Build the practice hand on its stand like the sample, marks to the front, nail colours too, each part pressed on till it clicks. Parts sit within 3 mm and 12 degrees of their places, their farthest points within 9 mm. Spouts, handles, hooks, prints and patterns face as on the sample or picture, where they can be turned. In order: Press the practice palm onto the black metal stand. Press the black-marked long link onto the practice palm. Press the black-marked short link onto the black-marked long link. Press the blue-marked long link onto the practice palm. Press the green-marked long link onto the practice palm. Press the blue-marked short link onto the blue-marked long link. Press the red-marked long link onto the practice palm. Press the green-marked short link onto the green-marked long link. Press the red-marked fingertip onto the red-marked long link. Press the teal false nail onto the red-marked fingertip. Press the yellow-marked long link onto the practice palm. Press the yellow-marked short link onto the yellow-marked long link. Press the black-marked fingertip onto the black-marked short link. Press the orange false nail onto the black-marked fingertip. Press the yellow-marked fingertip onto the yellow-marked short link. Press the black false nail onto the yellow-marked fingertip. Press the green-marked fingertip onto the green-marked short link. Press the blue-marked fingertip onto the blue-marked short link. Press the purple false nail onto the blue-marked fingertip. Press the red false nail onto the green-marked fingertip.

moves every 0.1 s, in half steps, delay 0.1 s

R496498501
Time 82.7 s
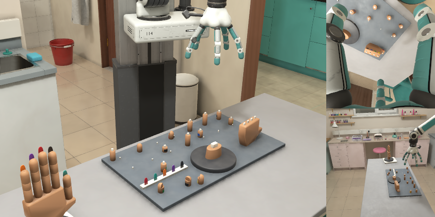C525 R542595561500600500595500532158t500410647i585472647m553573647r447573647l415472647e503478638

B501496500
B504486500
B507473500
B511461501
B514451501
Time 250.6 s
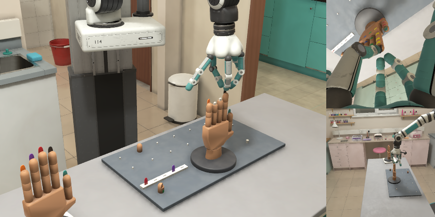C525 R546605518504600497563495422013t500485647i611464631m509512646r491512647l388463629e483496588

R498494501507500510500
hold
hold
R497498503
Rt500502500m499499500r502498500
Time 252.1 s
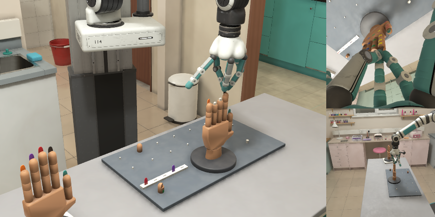C525 R546607518500600500563500422000t500498645i610464632m506505648r495503650l390464632e485498586

R497524503i495502504l506502505
R497530503i499500500l506502504
R497532503t500502499i502499498l503501502
Ri505498496
Rl498499499
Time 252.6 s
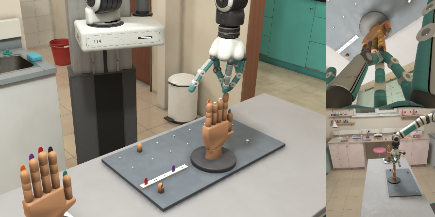C525 R546607518501600499563499422000t500500644i604466637m506506648r493506651l397467637e485499585

hold
R497528503m496496497r507493496
R497518503500500500500t500501500i499501501m499499499r502498499l501501501
R497508503t500499500i497501502m500501500r500501500l502501501
R497502503r500501500
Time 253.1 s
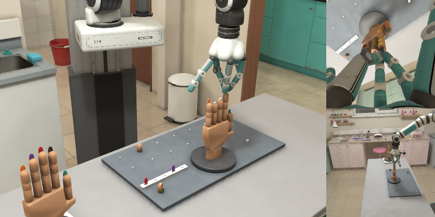C525 R546607518501600499563499422000t500500644i606465635m506507648r492507652l396466637e485498586

R498496501500502500500t500498500m501501500r497504500
R493486498500508500500i499500501r499503498
R486476494500516500500t500497500i498501502m502502500r496506500
R473478478500540500500t500492501i503499498m502504499r498505497l496498497
R459486464500564500500t500487502i506498495m503506499r498505497l493498495
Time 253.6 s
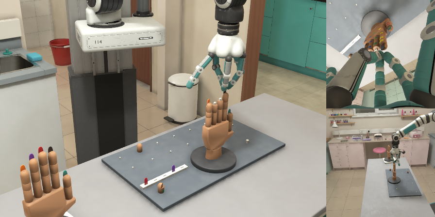C525 R544604515500600499549499413005t500495644i604466637m508509648r490511650l397466637e483497586

R450494454500580500500t500485502i507498494m505508499r497506497l492497494
R446498449500586500500t500486501m506509499r495508498l494498495
R444502449500590500500t500487501i503499497m507510500r494509499
R444506449500590500500t500488501i503499497m506509500r494509500l499500499
R444524449500590500500l498499498
